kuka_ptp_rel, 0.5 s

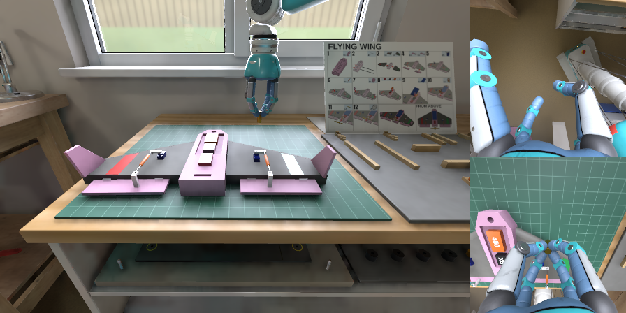R joints 85 71 -91 85 -78 74 19, 515 -390 105, 0 1 -100, -98 -19 0, 8, tips 0 -11 123, 11 0 123, 0 11 123, -11 0 123. L joints 116 72 -108 119 -69 70 -16, 398 253 197, 0 0 -100, 24 -97 0, 26, tips 0 20 123, 96 0 108, 0 -19 123, -93 0 111. Torso joints 413. Base. Head -36 28. Camera 152 -53 234, 72 -52 -46, -58 -81 0

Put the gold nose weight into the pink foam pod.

R: PTP_REL {A1 1.58, A2 -22.08, A3 1.43, A4 -27.16, A5 1.21, A6 4.38, A7 -2.63}
R: GRIP(0.0)
L: GRIP(25.6)
SET_base({forward 0.4, left 0.0, turn_left 0.00})
